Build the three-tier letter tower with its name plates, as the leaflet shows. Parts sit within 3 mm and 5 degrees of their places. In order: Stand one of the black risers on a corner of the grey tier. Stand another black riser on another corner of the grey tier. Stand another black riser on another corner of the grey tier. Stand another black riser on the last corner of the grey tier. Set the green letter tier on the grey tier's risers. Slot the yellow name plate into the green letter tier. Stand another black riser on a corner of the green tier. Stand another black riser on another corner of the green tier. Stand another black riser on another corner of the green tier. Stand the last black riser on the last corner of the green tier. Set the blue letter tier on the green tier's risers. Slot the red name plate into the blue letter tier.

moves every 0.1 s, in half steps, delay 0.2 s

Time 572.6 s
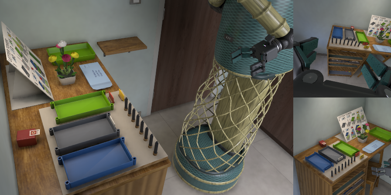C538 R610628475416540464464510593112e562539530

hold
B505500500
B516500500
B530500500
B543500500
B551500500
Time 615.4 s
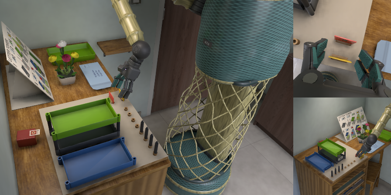C538 R485694502461590480453500588080e461574602

hold
hold
hold
R500500500
R500502500
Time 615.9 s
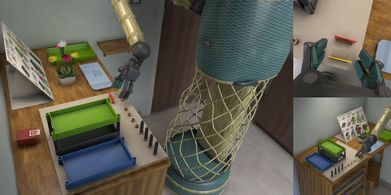C538 R485694502461590480453500588080e461574602

hold
hold
hold
R502498499499500498473
hold
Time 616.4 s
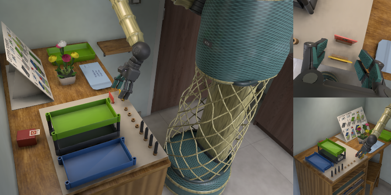C538 R485694502461590480453500588080e461574602

hold
R500500500
hold
R500500500501500502492
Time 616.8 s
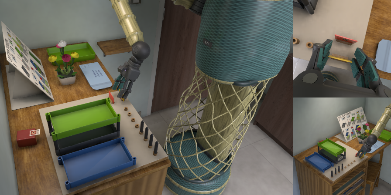C538 R485694502462590479453500588059e461574603

R500496500
R500482500
R501464491
R499444471
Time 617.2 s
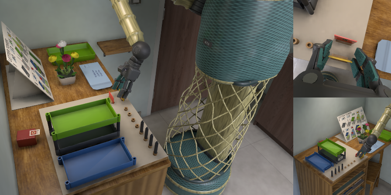C538 R485693502461590480453500588059e462573603

R498432448
R496432432
R496440423
R494444420
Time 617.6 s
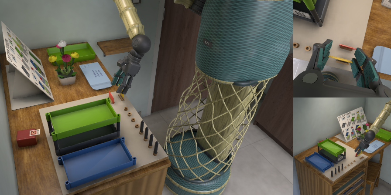C538 R485679493461590480453500589059e465564598

R493446416
R494450413
R494456411498498501500
R493462408
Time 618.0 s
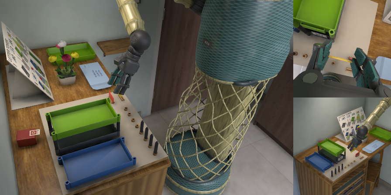C538 R483668474461590480453499589059e469558585

R494472411
R494492420e510514436
R496508436e506520448
R497518465e502520468
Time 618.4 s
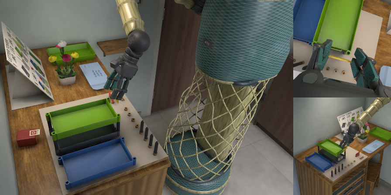C538 R482662455461590480453500588059e472558571

R499518490
R500510500
hold
hold
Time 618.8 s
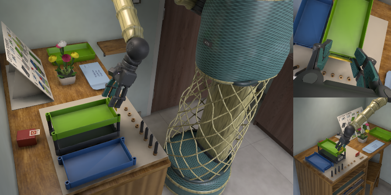C538 R481666451461590479453500588059e472561567

R500502500
R496502499
R492504496
R492506494
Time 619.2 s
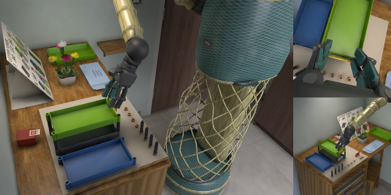C538 R481666450461590479453500588059e472561567

R496508495
R499508498
R501508502
R501510502
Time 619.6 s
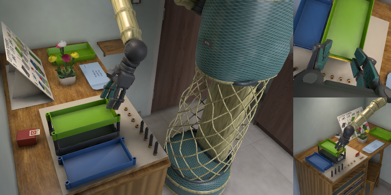C538 R480668449461590479453500588059e472562566

R500512500
R502512499
R502510499
R502508499
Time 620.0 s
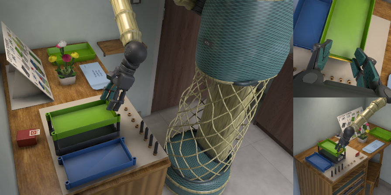C538 R480670450461590479453500588059e472563565

R500506500
hold
hold
R500500500500500500510
